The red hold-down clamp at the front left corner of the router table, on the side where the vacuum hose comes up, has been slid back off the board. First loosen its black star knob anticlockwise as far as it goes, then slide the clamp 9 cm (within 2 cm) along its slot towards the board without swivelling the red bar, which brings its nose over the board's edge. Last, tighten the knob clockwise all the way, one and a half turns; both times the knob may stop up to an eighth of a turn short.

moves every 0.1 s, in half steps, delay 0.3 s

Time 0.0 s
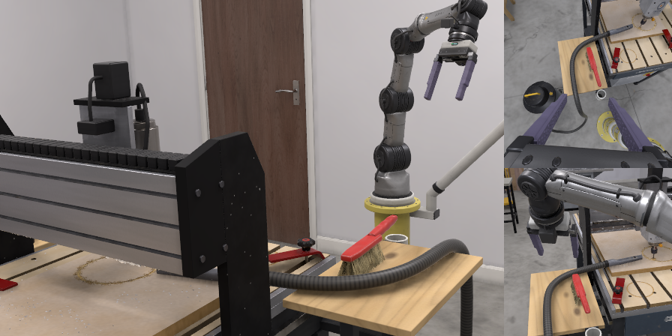C513 R614553650462585465438505579080e613520737

hold
R494504498496510494500
R486512498490524486500
R475520498485542476500
R465528497479560468500
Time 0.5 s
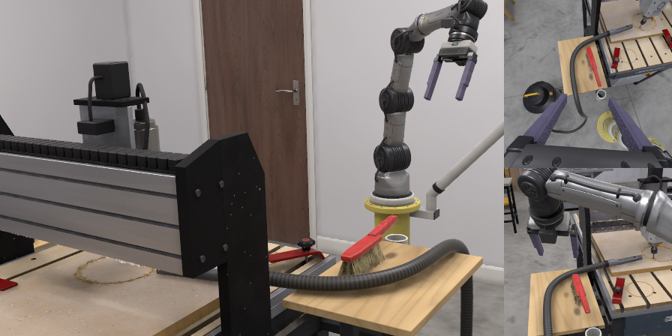C513 R613553650462586465441507580080e612520737

R460534495476570463500
R458534494475572462500
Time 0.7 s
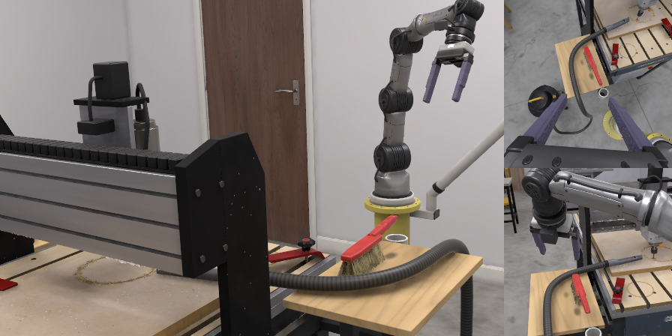C513 R611555650464587465455517588080e611520738

R460534493475572462500
R460532493476574463500
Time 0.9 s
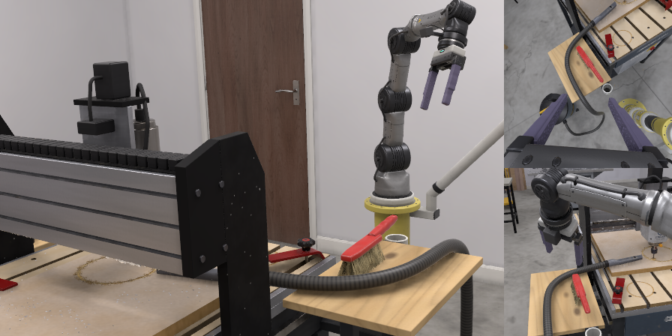C513 R606559649468588466482529594080e610520739

R458532493478574463500
R458534494478574465500
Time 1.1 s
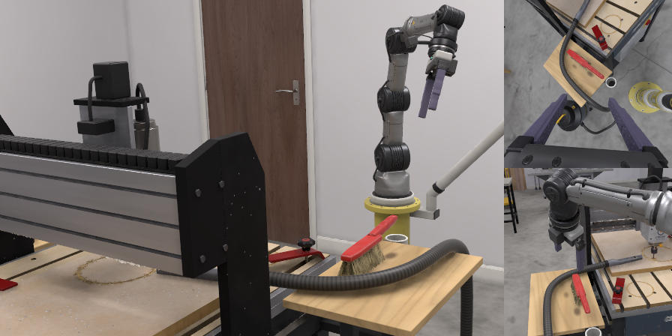C513 R602563648471590466513539591080e608520740

R458532494478574465500
R458532493478576463500
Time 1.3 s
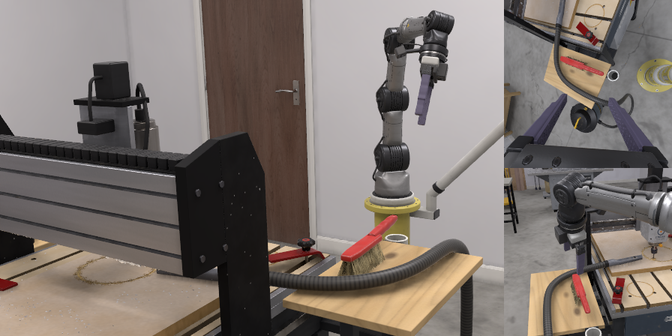C513 R597566647474591466543542580080e607520740

R458532493478576463500
R458534494480574466500
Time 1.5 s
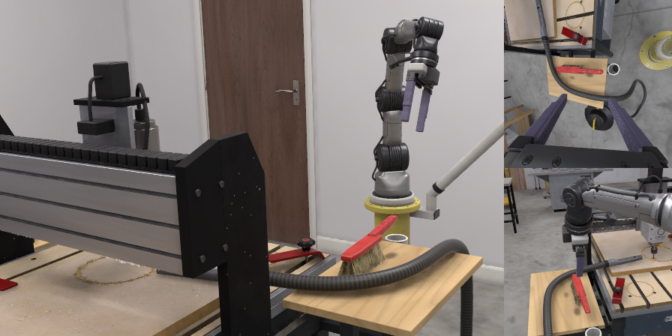C513 R593570647477591466569540560080e606520741

R456532494480574466500
R456534492480576464500
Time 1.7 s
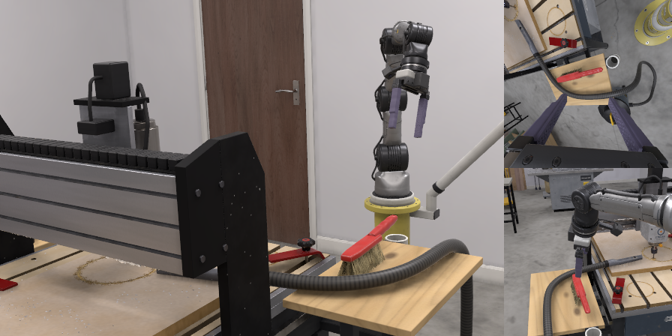C513 R588574646480591464588533534080e605520741

R456532492482576465500
R456532492482576467500
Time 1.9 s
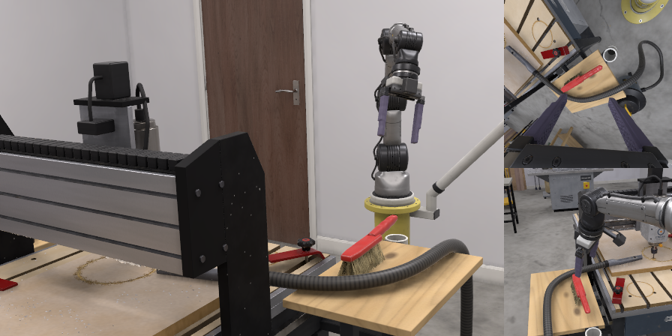C513 R583578645481591463597522505080e604521741

R456534492482576467500
R456532494480576466500
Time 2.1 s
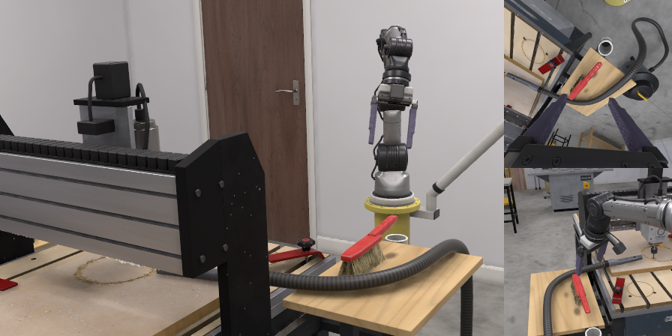C513 R578581644483591462597508476080e602521740

R456534494480576464500
R456532492480576464500
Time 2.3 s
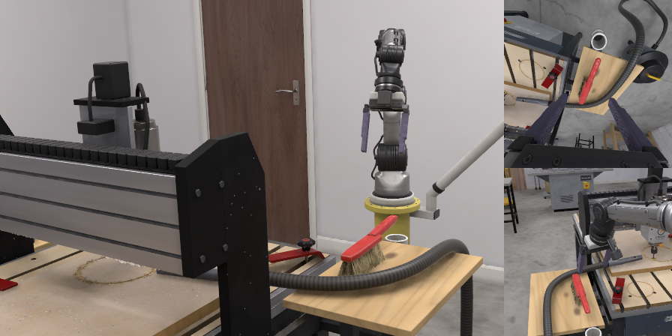C513 R574585643483590460586494449080e601522739

R456534492482576465500
R456532494480574466500
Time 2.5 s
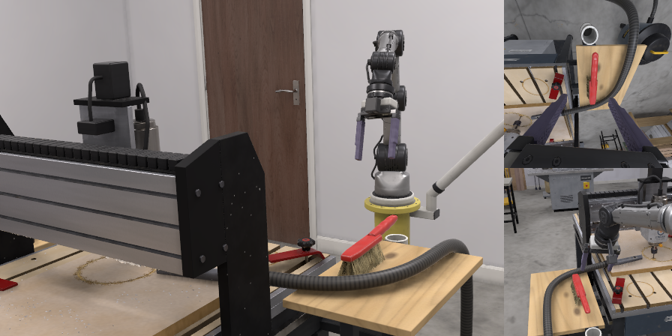C513 R570588643483590459571482432080e601522739

R454532493480574466500
R454532493480576464500
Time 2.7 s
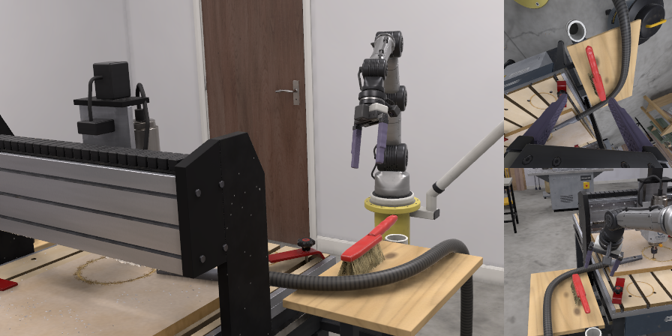C513 R564592642483589457538466414080e598523736

R454532491480576464500
R454534491478574465500
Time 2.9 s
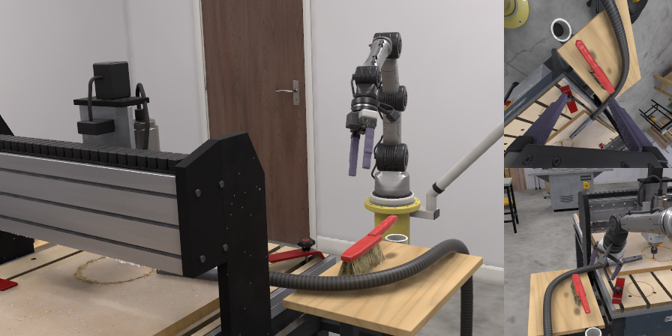C513 R559596641483588455508456411080e597524735

R452534493478574465500
R454532493478574465500
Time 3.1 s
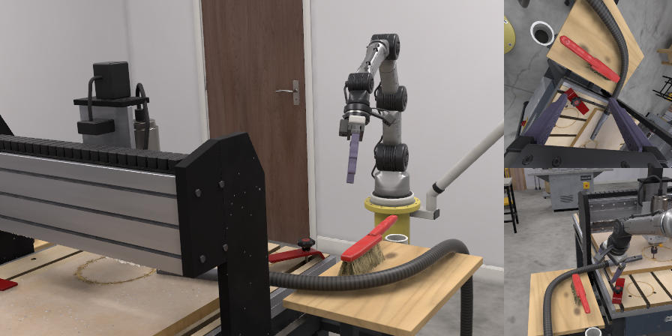C513 R554599640481587454476450417080e595525733

R454532493476576465500
R452532493476576465500
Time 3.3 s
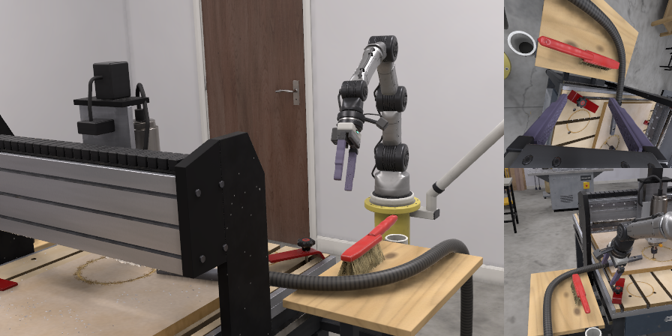C513 R548603639479585452448449432080e593526731

R452532493476574465500
R454534493473574466500
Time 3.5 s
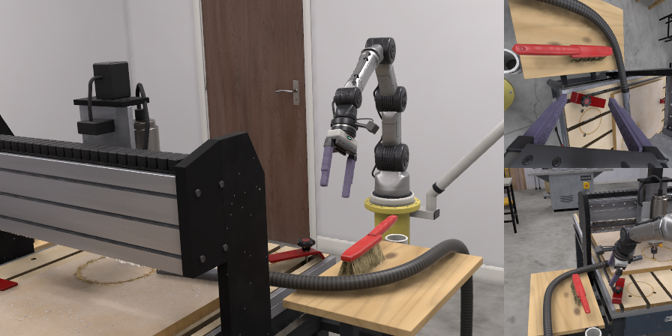C513 R545606639478584451430451448080e592526730

R458530494475568468500
R461526496477558474500
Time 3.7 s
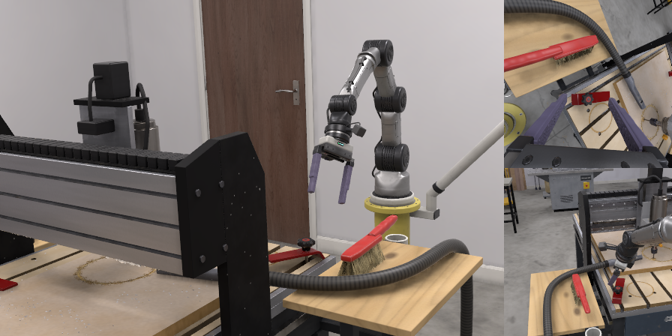C513 R538610638474583450410461482080e588529726

R470518496483544480500
R482514498490528486500
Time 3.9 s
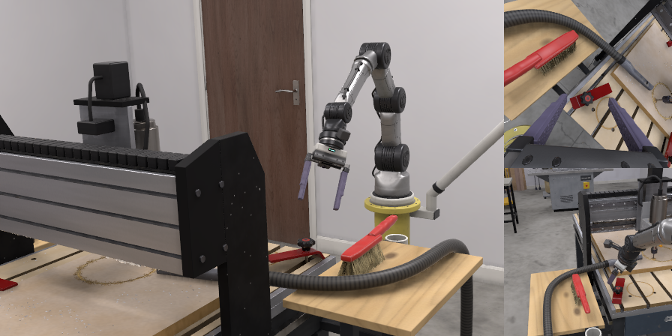C513 R533614637471581449404472510080e586530724

R490506499494516494500
R496502499496508499500
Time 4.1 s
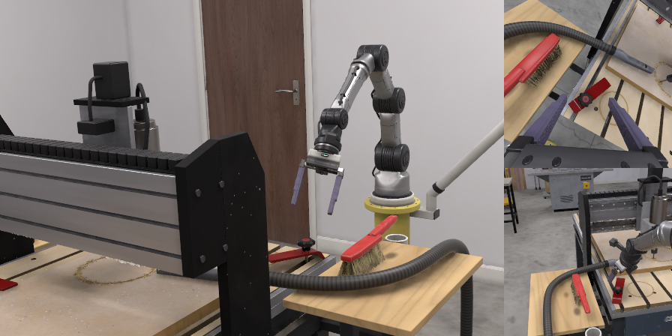C513 R530616637469580449406481529080e584531723

hold
R500500500500500500500
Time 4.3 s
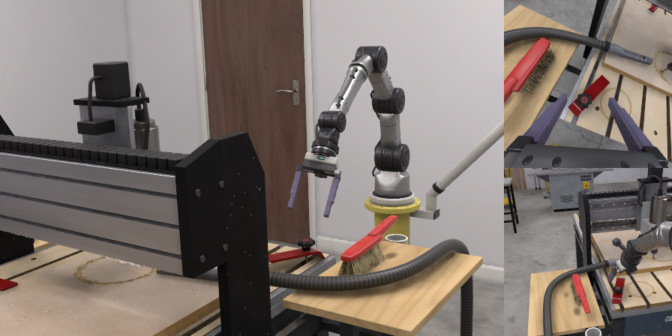C513 R528617637468580449408485535080e583532722

hold
hold
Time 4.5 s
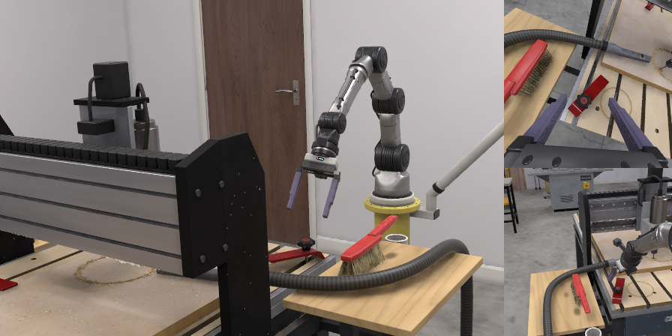C513 R528617636467580449408485537080e584532722

R500500500501500498480
R500506500506500496500
R499514497511500493500
R497522495518500489500
